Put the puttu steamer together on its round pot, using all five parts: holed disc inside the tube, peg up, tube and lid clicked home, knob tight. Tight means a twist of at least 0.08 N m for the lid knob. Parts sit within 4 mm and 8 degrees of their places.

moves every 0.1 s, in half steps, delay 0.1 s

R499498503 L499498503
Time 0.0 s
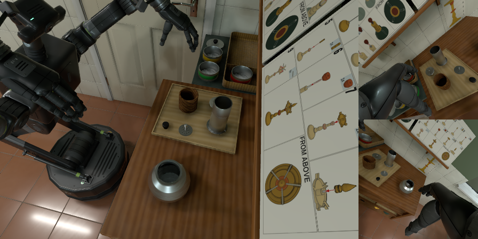C553 R432599335500600500597500474096t515488623i521606624m504606625r487607622l472604602e366605306 L502619424500600500403500526096t515512623i521394624m504394625r487393622l472396602e451611493

B502497500
B508489500
B516477499
B524466499
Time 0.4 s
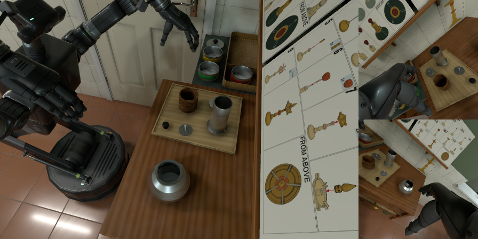C553 R433598332500600499597500474096t515488623i521606624m504606625r487607622l472604602e368605301 L503619421500600499403500526096t515512623i521394624m504394625r487393622l472396602e453611488

B531458498
B536451498
B537448498
B537447499
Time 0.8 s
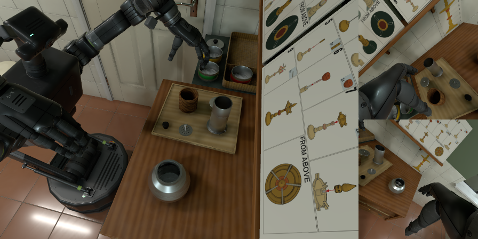C553 R442599308500600500596500474096t515488623i521606624m504606625r487607622l472604602e376605278 L513619396500600500403500526096t515512623i521394624m504394625r487393622l472396602e462611465

B535451498
B532456498
B527463498
B520472499
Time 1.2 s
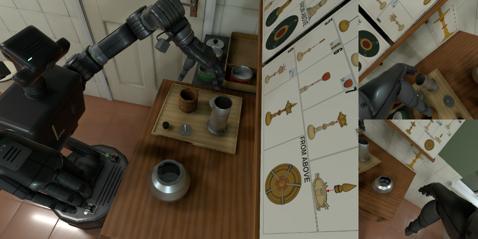C553 R448599287500600500596500473096t515488623i521606624m504606625r487607622l472604602e381605261 L519619375500600501404500527096t515512623i521394624m504394625r487393622l472396602e468611447

B512483500
L495496508
hold
hold
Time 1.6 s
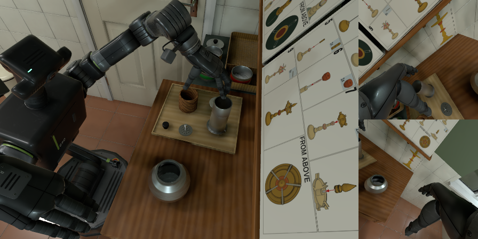C553 R451599280500600500596500473096t515488623i521606624m504606625r487607622l472604602e385605252 L522619368500600500404500527096t515512623i521394624m504394625r487393622l472396602e472611438

hold
hold
hold
hold
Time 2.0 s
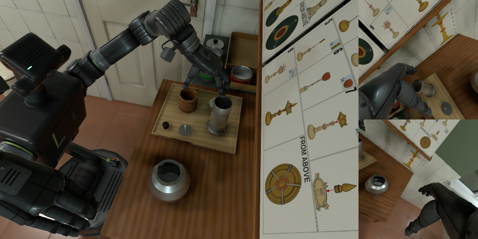C553 R451599281500600500596500473096t515488623i521606624m504606625r487607622l472604602e385605252 L522619368500600500404500527096t515512623i521394624m504394625r487393622l472396602e472611438

hold
hold
R495488504e516500498 L495486504e507508491
R493470503499500498500e529494497 L493468503499500498500e512508480
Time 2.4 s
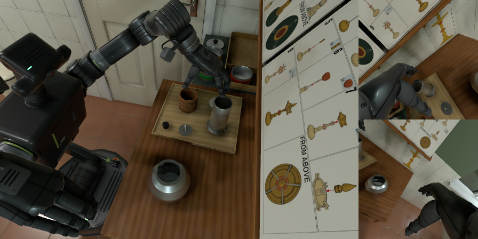C553 R450598281500600500596500473096t515488623i521606624m504606625r487607622l472604602e385605252 L522618369500600500404500527096t515512623i521394624m504394625r487393622l472396602e472611437

R491450504e532480500 L493448503e512500470
R493438503e524462506 L493438503e507490463
R495442504e511454506 L495442504e502482465
R501448502e502452506 L501450502e499478468
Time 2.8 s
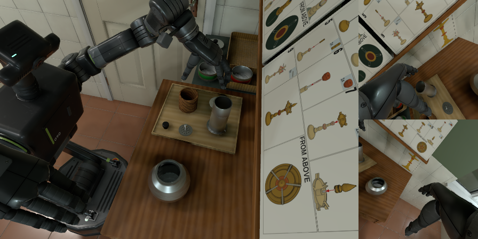C553 R449589281501600500596499473096t515488623i521606624m504606625r487607622l472604602e390601252 L520608369501600500404501527096t515512623i521394624m504394625r487393622l472396602e474611433

R504458500e500458504 L504460500e497482471
R508468499e501466502 L506472500e499490470
R509486501501500502500e501480497 L506490500501500502500e503506473
L504500500e505512479
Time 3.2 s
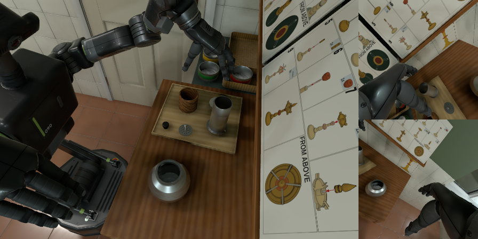C553 R450581281500600500596500473096t515488623i521606624m504606625r487607622l472604602e390593253 L521601369500600500404500527096t515512623i521394624m504394625r487393622l472396602e473607427

R501502502 Le503512490
hold
R497494503
hold
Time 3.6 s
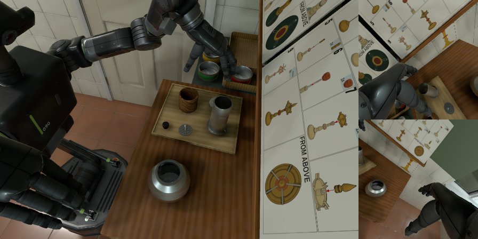C553 R451582281500600500596500473096t515488623i521606624m504606625r487607622l472604602e390592252 L522602368500600500404500527096t515512623i521394624m504394625r487393622l472396602e474609425

hold
Li499500500m500513500r500505501
Li497500500m500539491r500528499l501515506
Li495500500m501556468r501560478l505546502
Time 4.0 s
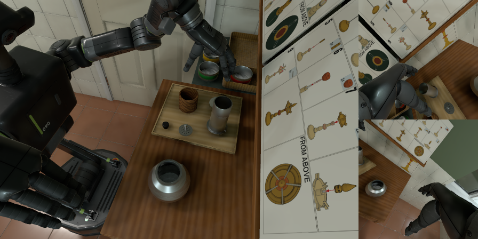C553 R451582281500600500596500473096t515488623i521606624m504606625r487607622l472604602e390592253 L522602368500600500404500527094t515512623i520394624m504410624r487402623l472399604e474609425

Li495500500m502546454r502559452l507563477
Lm502523460r504534448l506547454
Ll503519458
Ll500500480
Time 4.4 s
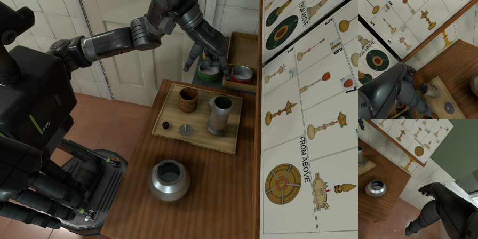C553 R451582281500600500596500473096t515488623i521606624m504606625r487607622l472604602e390592253 L522602368500600500404500527071t515512623i515395624m506456578r490460573l479463573e474609425

Lm500500498r500499497l501500496
Li500502501r500500499l501499497
R503504503503498501500t500505501i500495501m500495500r500495500l500497502 L502498510497500499500t500494502i500512502r500500499
R511516506509494501500e498510494 L506498521494500496500t500489501i500517501e500500534
R523532510518488502500i500495501m500495500r500495500l500497502 L513498544488500490500t500489501e502512561
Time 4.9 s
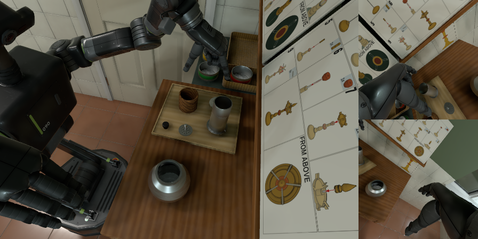C553 R451582281500600501596501474096t515489623i521604625m504605625r487605622l472604603e390592253 L522602369500600500404500527069t515511623i515398625m506456574r490460566l479461560e474609425

R534546515527484503500t500504500i500496500m500495500r500495500l500496502 L518498570479502485500t500489500i500510500e505532584
R541556518533480502500t500507501i500497500m500499500 L523498588473504480500t500489500i500511500e501554603
R547564521536480503500t500518502i500491501m500496500 L527504599472504478500t500488500i500513500
R549566522536482505500t500505501i500498500m500498500 L526516601476508477500t500489500i500512500
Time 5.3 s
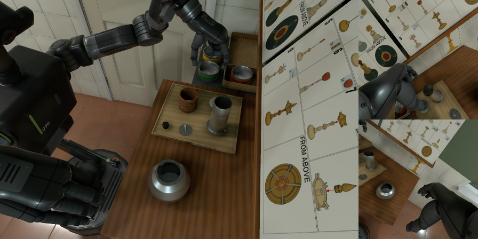C553 R457590284497599517599506484087t515496624i521597625m504599625r488598622l472599605e390598249 L526602379509599488405512527045t515496625i515416625m506456574r490460566l479461560e474614441

R551562521536482505500t500496499i500501500 L520524602478512476500t500490500i500512500
R552560523537484507500 L504548582486520482500t500490500i500510500
R554558524538486509500 L487570554499526487500t500491500i500505500
R558556527538488511500 L474584521513532495500t500490500i500503500
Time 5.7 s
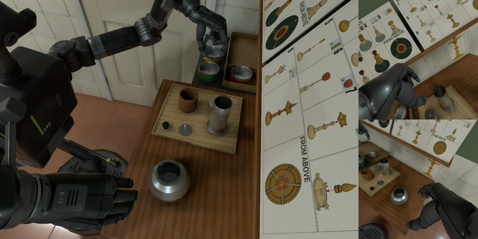C553 R467603289489591539599512499083t515499625i521596626m504597625r488598622l472598606e395609246 L530607398522594473410530531024t515483625i515431625m506456574r490460566l479461560e470629461

R561556530538492511500 L464586501520532503500t500496499i500506499
R566552537537498513500e541532512 L458582491523530508500t501482495i503521493m500500498r500500498l500500498
R572546547537504513500 L453580490526528511500t500497500i499500500m500500501r500499500l500501500
R576536559533514513500 L451578502527526513500t501491498i501505498m500500499r500500499l500500499
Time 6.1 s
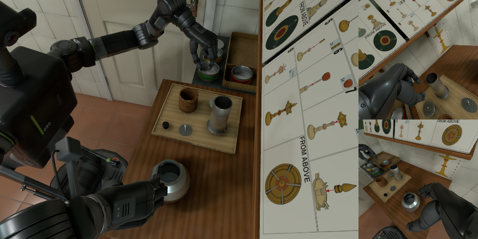C553 R479614296479577560598520509085t515497624i521597626m504597625r488598622l472598606e403617248 L524624400517596479419526553009t515472623i516441624m506456574r490460566l479461559e466639469

R579532570530522510500 L450580515525526516500t501484495i502511496m500500497r500500498l500500498
R578526579526530505500 L452576531523526515500t499503501i499493502m500500501r500500501l500500501
R574524587522534500500 L456566547518524514500t499509503m500500502l500500501
R568522592516536496500 L466548550512518510500m500500502r500500502
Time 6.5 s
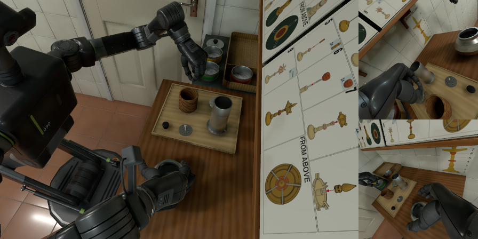C553 R495620309482561577597526502085t515497624i521597626m504597625r488598622l472598606e412621252 L515640402506600494428508569000t516461621i517448622m506456572r490460564l479461558e463643473

R564526593513534491500 L475532542507512508500
R564530593512534487500e531502525 L486516525
R563538591511532483500
R559540591510528481500
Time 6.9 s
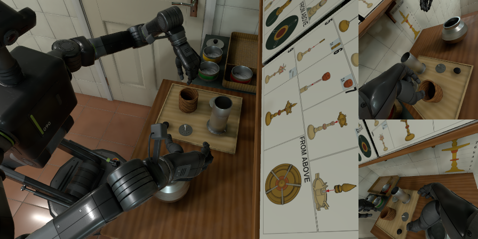C553 R510626328503553585596523482085t515497624i521597626m504597625r488598622l472598606e418624257 L509648411500600500435500576011t515472624i515435626m506456574r490460566l478461559e457646480

R557546592509526479500
R557548592509524479500
R555550592509520479500
R552552589511518479500 L497498499
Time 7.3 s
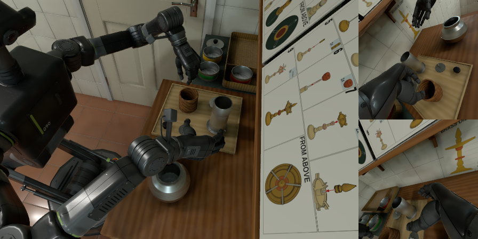C553 R523634345524546586593513467085t515497624i521597626m504597625r488598622l472598606e426625264 L509648411500600500435500576011t515472625i515435626m506456574r490460566l478461559e457645480

R546550581510516477500
R538542565509514479500
R527528543505510485500
R515512522
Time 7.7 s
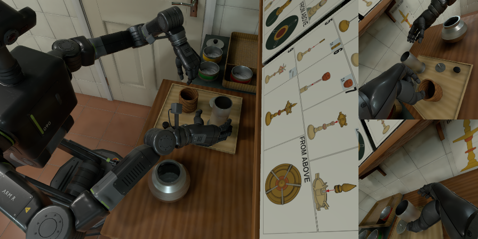C553 R533645362538536585591503458085t515497624i521597626m504597625r488598622l472598606e436637276 L510648411500600500435500576011t515472625i515435626m506456574r490460566l478461559e457645480

R504502509
R498498501501502497500
hold
hold
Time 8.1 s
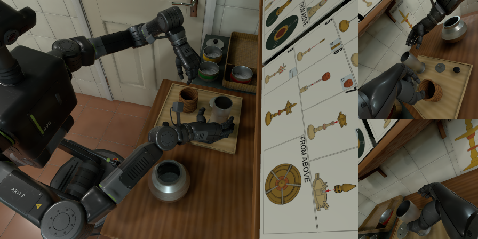C553 R535646365542533585590500456085t515497624i521597626m504597625r488598622l472598606e438641280 L509648411500600500435500576011t515472625i515435626m506456574r490460566l478461559e457645480

hold
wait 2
R497496497
R494494496 L495494498
hold
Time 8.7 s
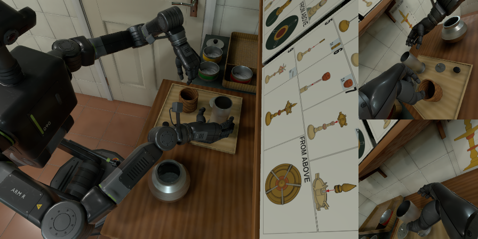C553 R535646365542533585590500456085t515497624i521597626m504597625r488598622l472598606e438642280 L509648411500600500435500576011t515472625i515435626m506456574r490460566l478461559e457645480

hold
hold
R502504506
R506510517
R512520532
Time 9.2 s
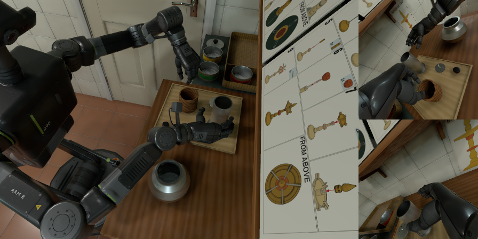C553 R535647365542533585590500456085t515497624i521597626m504597625r488598622l472598606e438642281 L509648411500600500435500576011t515472625i515435626m506456574r490460566l478461559e457645480

R518526540
R520528541
R518526536
R516524535500500500500
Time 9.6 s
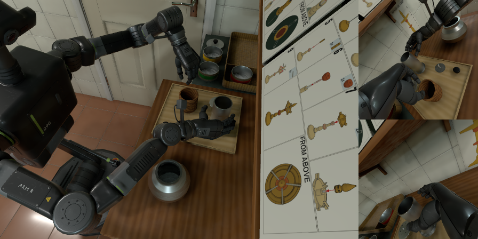C553 R539651372542533585590500456085t515497624i521597626m504597625r488598622l472598606e441645287 L509648411500600500435500576011t515472625i515435626m506456574r490460566l478461559e457645480

R512520532t500504500i500498500m500497500r500497500l500501500
R511518528t500509500i500493500m500492500r500492500l501496502
R508514521t500513500i500489500m500488500r500488500l501492503
R504506511t500513500i500490500m500488500r500488500l501489503
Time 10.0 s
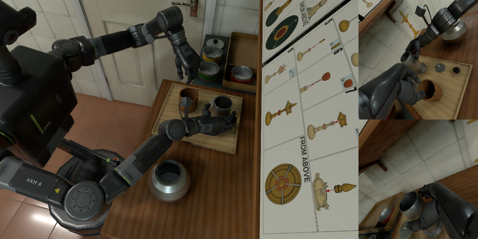C553 R542657379542533585590500456074t515503624i521592626m504592625r488592622l472596607e443648296 L509648411500600500435500576011t515472625i515435626m506456574r490460566l478461559e457645480

Rt500512500i500490500m500488500r500488500l500490502
Rt500501500i500501500m500500499r500496500
Rt501518499i500495500m500497499r500499500
Rt502536494i500487499m500493499r500497500
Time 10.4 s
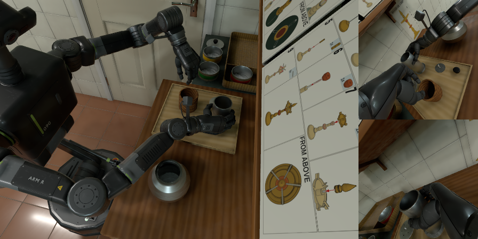C553 R543657380542533585590500456064t515506624i521586626m504585625r487584622l473585609e443649297 L509648411500600500435500576011t515472625i515435626m506456574r490460566l478461559e457645480

Rt503547488i499478497m500488498r500495499
Rt502544488m500487498
Rt502544487i499475496m500484497l500497500
Rr501493500
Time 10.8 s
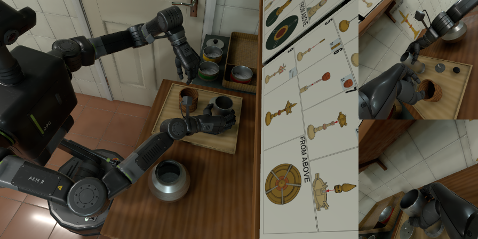C553 R543657381542533585590500456060t516511624i520586626m504586625r487585621l472584609e443649297 L509648411500600500435500576011t515472625i515435626m506456574r490460566l478461559e457645480

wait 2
R497484499
R497470499
R497444499493496503500
R497430499486494508500
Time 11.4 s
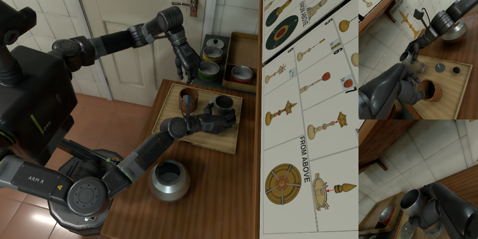C553 R543655381542533585590500456060t516511624i520586625m503586625r487585622l472581609e444647297 L509648411500600500435500576011t515472625i515435626m506456574r490460566l478461559e457645480

R499416496475492512500
R494418496470490516500
R482422486466488517500t501544487
R467434476467486519500
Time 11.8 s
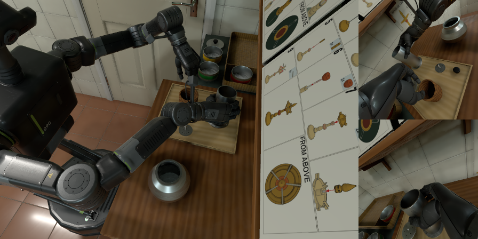C553 R542640380533551580592501461060t516511624i520586625m503586625r487585622l472581609e445623299 L509648411500600500435500576011t515472625i515435626m506456574r490460566l478461559e457645480

R460452468464486518500
R458466469464486518500
R457480467464486518500
R455484466466486517500 L497498497
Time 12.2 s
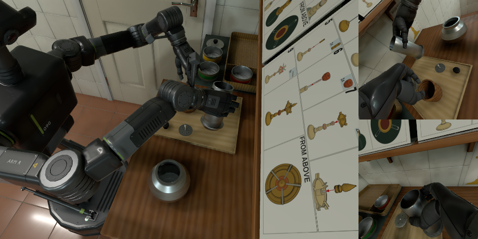C553 R536633375521569569595503468060t515511624i520586625m503586625r487585622l472581609e443614298 L509648411500600500435500576011t515472625i515435626m506456574r490460566l478461559e457645480

R449488462466486517500 L498504488500502500500
R443490458464486518500 L498512473
R439492453464488518500 L499526447500504500500
R439494453464488518500t500544487m502484497 L499540425502504499500
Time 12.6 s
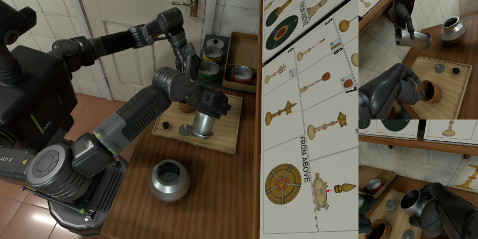C553 R526632367506585552597508476060t515511624i520586625m503586625r487585622l472581609e440608297 L509649409500600500436500577011t515472625i515435626m506456574r490460566l478461559e458646478

R437496454464486518500 L500552406502506499500e531522452
R437496454465486520500 L502556400500508500500
R437496454465488520500 L501554403
R438496455464488518500 L501548414499506498500
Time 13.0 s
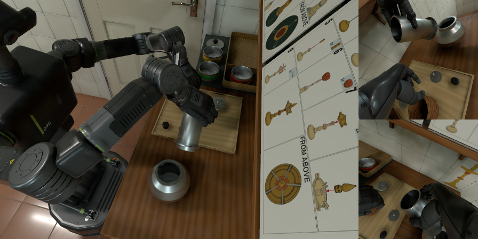C553 R514632357491595530597515482060t514511624i521586625m504586625r487585622l472581609e437602294 L510659392499600501439499579011t515472625i515435626m506456574r490460566l478461559e464650470

R438496455464486518500 L498534434499504498500
R437498454466486517500t503543488i500476497m500485498r501494499 L499520458
R437498454466488517500 L498508479
R438498455464488518500
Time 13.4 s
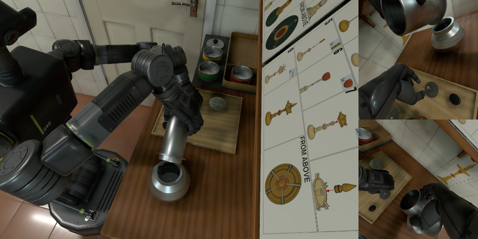C553 R500632346476597503596524486060t514511624i521586625m504586625r488586622l472581609e433596291 L511667378500600500441500581011t515472625i515435626m506456574r490460566l478461559e468654460

R440498457464488518500
R440500457466488517500e483476496
R451500463473490515500
R465498475480492510500
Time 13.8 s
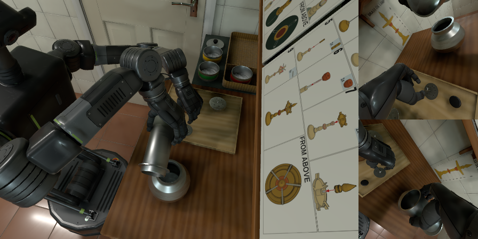C553 R489632338467593482594531487060t514511624i521586625m504587625r488585622l472581609e431592291 L511667378500600500441500581011t515472625i515435626m506456574r490460566l478461559e468655460

R480498488490496506500
R492498495
hold
hold
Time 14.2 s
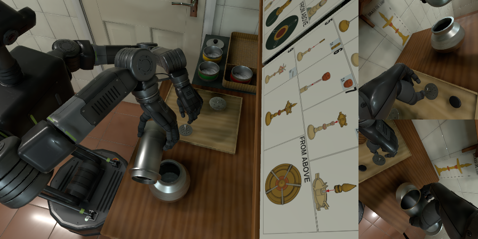C553 R485632334463589472593534487060t514511624i521586625m504587625r488585622l472581609e429591290 L511667378500600500441500581011t515472625i515435626m506456574r490460566l478461559e467654460

R497496499t504543488m500484497r500494500 L497508499
L497520499500502500500
L497536499
L497540499t500496500i500503500
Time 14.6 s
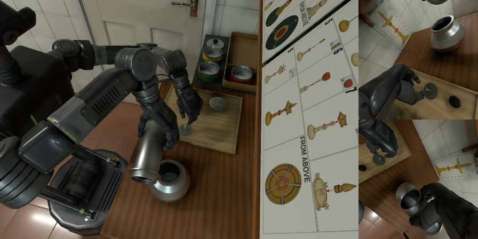C553 R485632334463589472593534487060t515511624i521586625m504586625r488585622l472581609e429591290 L511669378500600500441500581011t515472625i515435626m506456574r490460566l478461559e467655461

L497538499t500494500i501506500
L497530499t500494500
Lt500495500i501506500
L497504499t500495500i500506500
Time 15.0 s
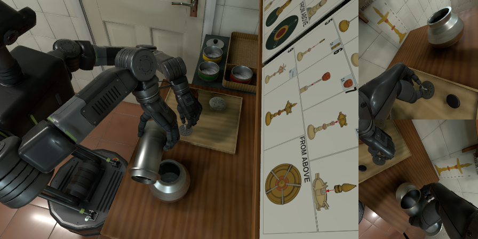C553 R485632334463589472593534487060t515511624i521586625m504586625r488585622l472581609e429591290 L511677378500600500442500581004t515467625i516440626m506456574r490460566l478461559e465659462

Lt500495500i500504500
Lt500496498i500504498
Lt501492497i502508497m500500498r500500498l501500498
Lt501488495i502512495m500500497r500500497
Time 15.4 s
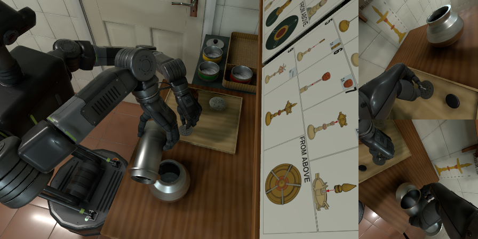C553 R485632334463589472593534487060t515511624i521586625m504586625r488585622l472581609e429591290 L511678378500600500442500581001t515465625i516442626m506456574r490460566l478461559e465659462

Lt501489496m500500497r500500497l501500497
Lt501489497i502512496m500500497r500500497
Lt501490497i502510497m500500497r500500497l501500498
R497496499496500500500 L497490499t500495499i500505499m500500497r500500497l500500498
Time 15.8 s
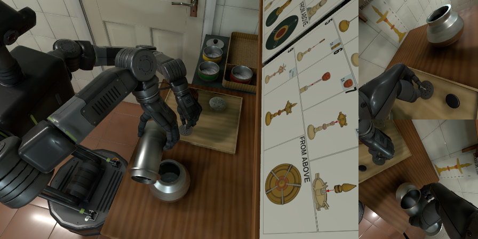C553 R485632334463589472593534487060t515511624i521586625m504586625r488585622l472581609e429591290 L511678378500600500442500581000t515464624i516443625m506456571r490460563l479461556e465660462

R496496501492498501500 L497478499i500505498m500500497r500500497l500500498
R496496506487498501500 L493456498494498500500m500500497r500499498l500499499
R496496506485498501500 L486436497484498504500l500499499
R495496504 L481432495475498507500
